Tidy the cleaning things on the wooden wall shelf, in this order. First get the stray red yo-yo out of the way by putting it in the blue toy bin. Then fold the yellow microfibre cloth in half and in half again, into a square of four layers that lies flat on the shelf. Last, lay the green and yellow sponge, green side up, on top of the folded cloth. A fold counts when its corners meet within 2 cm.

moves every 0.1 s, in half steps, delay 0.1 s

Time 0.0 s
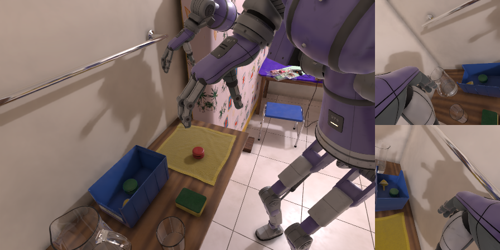C536 R490564436500600500404500472096t515488623i521606624m504606625r487607622e567540490 L510550331500600500596500528096t515512623i521394624m504394625r487393622e567521273

hold
R504514490500496500500t500506501i500494501m500494500r500494500
R509536476500492500500t500511501i500489501m500488500r500488500
R517556461500486500500t500509502i500495501m500496500r500493500
R520568453500482500500t500523502i500488502m500493500r500494500
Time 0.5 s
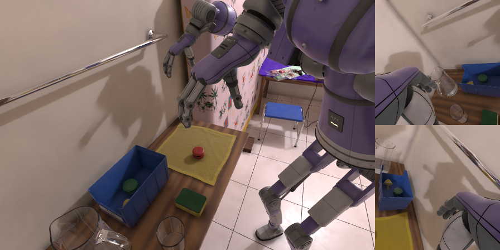C536 R491569433500600500405500468087t515496624i521597626m504598625r487598622e566544490 L510550331500600500596500528096t515512623i521394624m504394625r487393622e567521273

R522578447501482499500t500502500i500498500m500497500e493544496
R522578447501482499500t500510501i500493501m500495500e493546493
R525580444499480499500t501524498i499486500m500491500e488566486
R523580443499480499500t500497499i500502499m500499500e488568483
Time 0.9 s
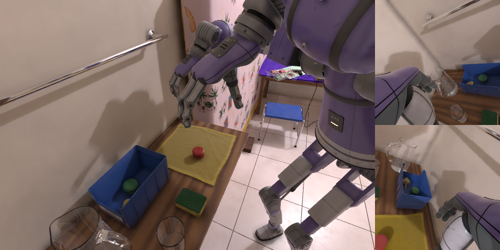C536 R496586421500600501411501455071t515507626i521591627m504594625r488595622e563556489 L510550331500600500596500528096t515512623i521394624m504394625r487393622e567521273

R522582444500480500500t501507499i500497500m500496500
R522580444500480500500t500480499i501510499m500504500
R522580450501480499500m500503500
R521586451500480500500i500506499
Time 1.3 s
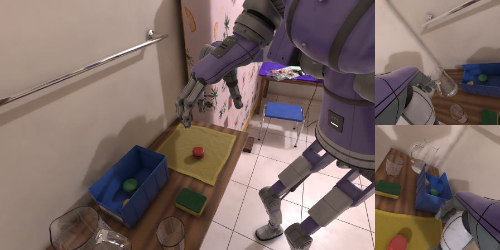C536 R501604409501600501419501442067t515509625i521590626m504592625r488595622e561570485 L510550331500600500596500528096t515512623i521394624m504394625r487393622e567521273

R516588463500486500500
R512590473500492500500
R507580484500496500500
R503570494
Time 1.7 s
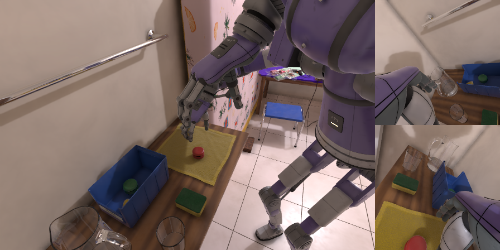C536 R505623401501600501425502434079t515500625i521594626m504594625r488595622e562583480 L510550331500600500596500528096t515512623i521394624m504394625r487393622e567521273

R500546500
R501518501
R500502500
hold
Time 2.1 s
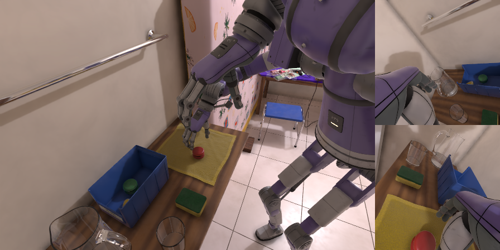C536 R505631401501600501425502434079t515500625i521594626m504594625r488595622e564587478 L510550331500600500596500528096t515512623i521394624m504394625r487393622e567521273

hold
hold
R499524501t500502500i500497500m500497500r500497500
R499548501t500503500i500496500m500495500r500495500
R499560501t500503500i500496500
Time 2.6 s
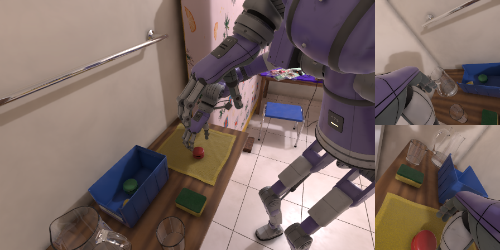C536 R504635401501600501425502434077t515501625i521593626m504593625r488593622e564588478 L510550331500600500596500528096t515512623i521394624m504394625r487393622e567521273

R497558500t500503500i500497500r500497500
R500552500t500510500i500495500m500497499
R500536500t499500500i500499500m500499500
R499520501t500507500i500495500m500497500
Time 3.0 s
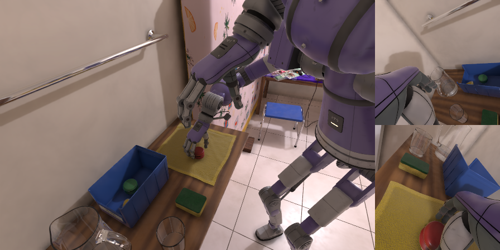C536 R504646401501600502425502434066t516507625i521588626m504588625r488590622e567593476 L510550331500600500596500528096t515512623i521394624m504394625r487393622e567521273

Rt500497500i500501500m500501501
Rm500501500
hold
Rt500501500i500497500m500497500r500497500
Ri500496500m500495500r500495500
Ri500496500m500495500
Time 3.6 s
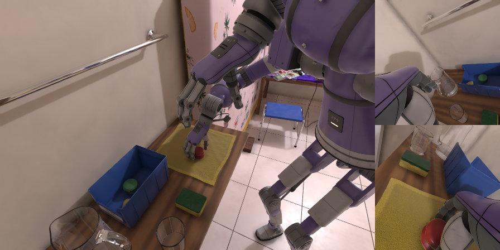C536 R504648401501600501425502434067t515506625i521588626m504588625r488589622e568594475 L510550331500600500596500528096t515512623i521394624m504394625r487393622e567521273

Rt500502500i500496500m500495500r500495500
Rt500502500i500496500m500495500r500495500
Ri500495500m500495500r500495500
Rt500503500i500495500m500495500r500495500
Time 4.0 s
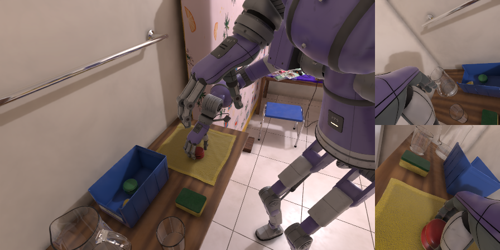C536 R504648401501600501425502434059t515508625i521582626m504581625r488583622e568594475 L510550331500600500596500528096t515512623i521394624m504394625r487393622e567521273

Ri500495500m500495500r500495500
Rt500503500i500495500m500495500r500495500
Rt500503500i500495500m500495500r500495500
Rt500504500i500494500m500495500r500495500
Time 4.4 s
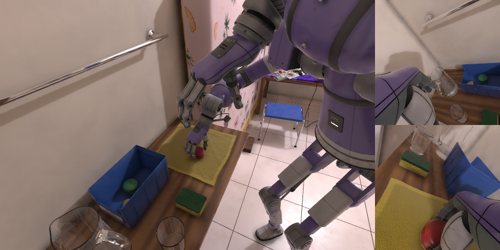C536 R504648401501600501425502434050t515511625i521576626m504576625r488577622e568594475 L510550331500600500596500528096t515512623i521394624m504394625r487393622e567521273

Rt500504500i500494500m500495500r500495500
Rt500505500i500494500m500494500r500495500
Rt500504499i500498499m500499499r500494500
Rt500509499i500497499m500499499
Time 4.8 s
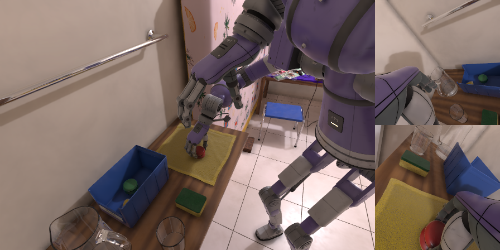C536 R504648401501600501425502434043t515513625i521571626m504571626r488570622e568594475 L510550331500600500596500528096t515512623i521394624m504394625r487393622e567521273

Rt500514498i500494498m500498498
Rm500496499
Rt501513498i500491498m500494498r500498500
hold
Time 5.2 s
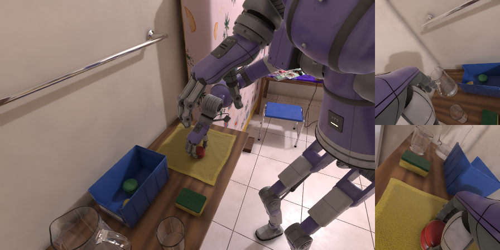C536 R504648401501600501425502434040t515516624i521571625m504572625r488566622e568594475 L510550331500600500596500528096t515512623i521394624m504394625r487393622e567521273

hold
R499492499m500494499e503496500 L500494500e497500500
R497476497499500501500e504484498 L501476501e494496503
R496462499e506468497 L501460501500500503500e496486504
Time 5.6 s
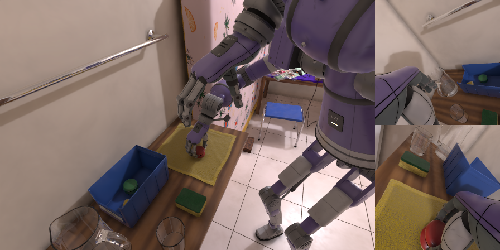C536 R504646401501600501425501434040t515516624i521571625m504571625r488564622e568593475 L510548331500600500596500528096t515512623i521394624m504394625r487393622e567521273

R500458500e507462496 L503458500e499478504
R503468500e507468496 L500470500e500480506
R504488501e506484497 L497490500500500497500e496496504
R503502503500500497500 L497504500
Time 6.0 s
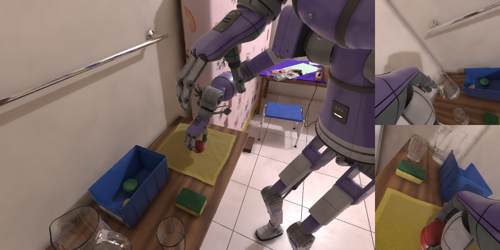C536 R504638401500600501425501434040t515516624i521571625m504571626r488564622e569586474 L510540331499600500596501528096t515512623i521394624m504394625r487393622e567517274

hold
hold
hold
R497496497500502500500
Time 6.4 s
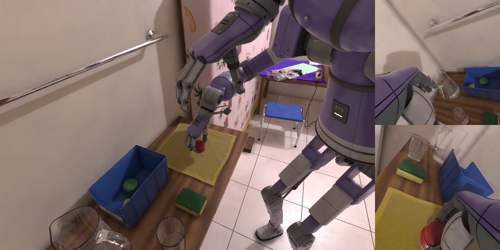C536 R504639401502600501425502434040t515516624i521571625m504571626r488564622e569586474 L510541331500600500596500528096t515512623i521394624m504394625r487393622e566518274

R486484492501512501500
R474468484501520501500
R462454476503528500500
R457448473503534500500
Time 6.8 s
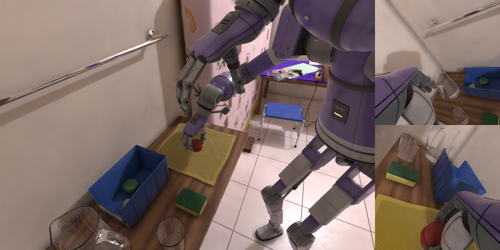C536 R500634399501600501418502443040t515516624i521571625m504571626r488564622e567588471 L510541331500600500596500528096t515512623i521394624m504394625r487393622e566518274

R454444470503538500500
R454446470503536500500
R451446471503536500500
R451450471503536500500
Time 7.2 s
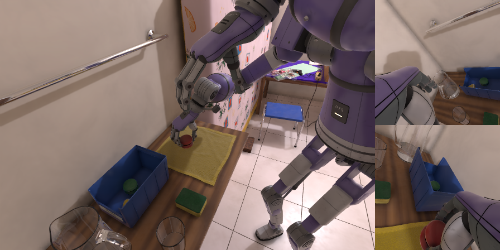C536 R490622393503600503405503468040t515516624i521571625m504571626r488564622e557593459 L510541331500600500596500528096t515512623i521394624m504394625r487393622e566518274

R448454468503538500500
R445462465503538500500
R442472465503536500500
R441480464503536500500
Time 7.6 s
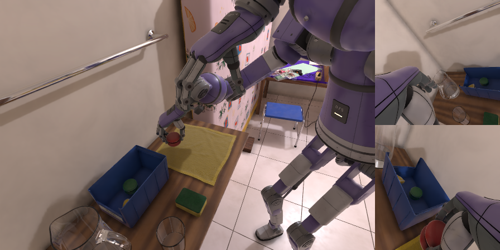C536 R478613385504600504400504496040t515516624i521571625m504571626r488564622e545593442 L510541331500600500596500528096t515512623i521394624m504394625r487393622e566518274

R438486461503538503500
R436492460503536503500
R434498460503536500500
R434502460503536500500
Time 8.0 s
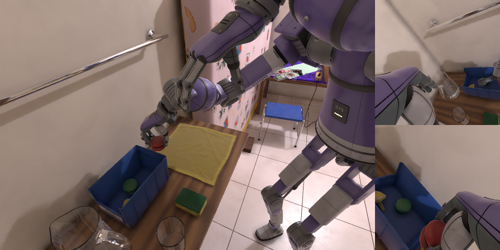C536 R464611377505600504403504524040t515516624i521571625m504571626r488564622e535588423 L510541331500600500596500528096t515512623i521394624m504394625r487393622e566518274

R438506461503536503500
R448512468503532503500t502513499m501493498
R465530479501520501500
R483542492
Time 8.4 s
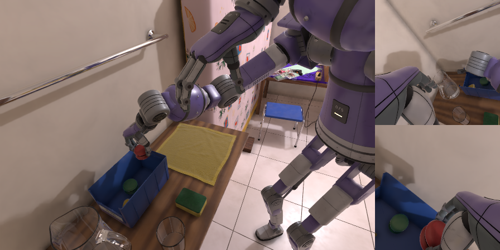C536 R452612369507600505412504548040t516516624i521571625m504571626r488564622e529577404 L510541331500600500596500528096t515512623i521394624m504394625r487393622e566518274

R493532499
hold
hold
R500500500
R500506500
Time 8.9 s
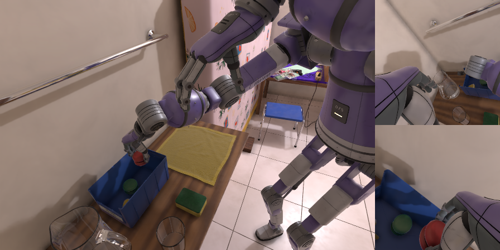C536 R450618369507600505413503549040t516516625i522571625m504571626r488564622e529576400 L510541331500600500596500528096t515512623i521394624m504394625r487393622e566518274

R497530497
R496556496499500501500
R496574496497498503500
R497584497497498503500
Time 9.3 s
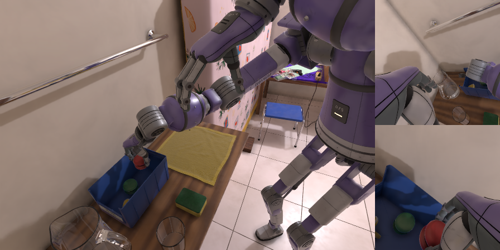C536 R450624368506600505413503549040t516516625i522571625m504571626r488564622e530577399 L510541331500600500596500528096t515512623i521394624m504394625r487393622e566518274

R500584500499498504500t500513498i499491498
R500576500497498506500
R501560499
R500542500
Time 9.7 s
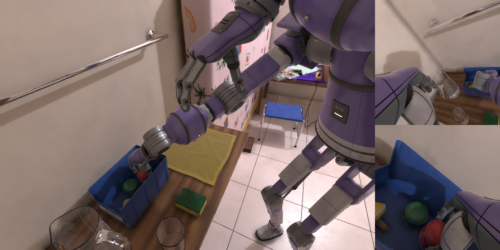C536 R449642368503600503412502547040t516516624i521570625m504571626r488564622e532580396 L510541331500600500596500528096t515512623i521394624m504394625r487393622e566518274

R500520500499500501500
R500506500
L500500500
hold
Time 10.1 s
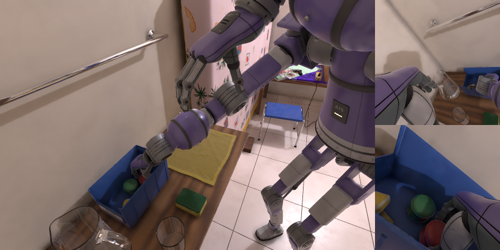C536 R450648368503600502412501547040t516516624i521570625m504571626r488564622e533579394 L510541331500600500596500528096t515512623i521394624m504394625r487393622e566518274

Rt500510499i499493499m500495498 Lt500498501i500502501m500503500r500503500
Rt500503500i500498500m500498500 L502510504500506500500t500492501i500508501m500508500r500508500
Rt500499500i500501500m500501500r500501500 L503518508501512499500t500489501i500511501m500512500r500512500
Rt500499500i500501500m500502500r500502500 L505524510501514499500t500488500i500513500m500512500r500512500
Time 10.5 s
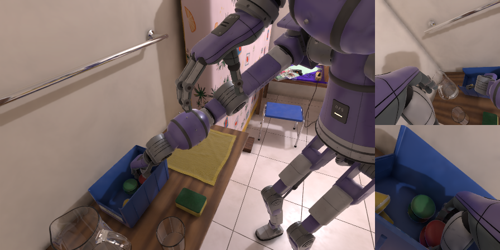C536 R450648368503600502412501547041t516515624i521571626m504571626r488564622e533579393 L510543332500600501597500525092t515507624i521400626m504399625r488399622e566519274

Rt500498500i500502500m500502500r500503500 L505524510501514501500t500488500i500511500m500512500r500512500
Rt500498500i500502500m500503500r500503500 L506526511501514501500t500494501i500502500m500502500r500506500
Rt500495500i500508500m500507500r500507500 L506526511501514499500t501479499i500511500m500507499r500506500
Rt499491500i500513500m500513500r500516500 L505526510501514499500t500497500i500504500m500504500
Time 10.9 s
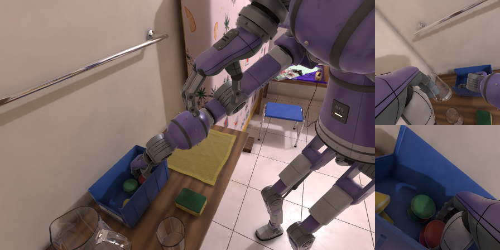C536 R450648368503600502412501547046t516513625i521574626m504574626r488568622e533579393 L511548334500600501599500514069t515495625i521411626m504410625r488411622e567522272

R500496500t499493500r500517500 L503526511503516500500t500489499i500507500
R500472500t499497500r500514500 L503526511501516501500t499507500i500498500
R500444500t500501500 L503526511500514500500
R500422500e491502536 L505524513501514499500
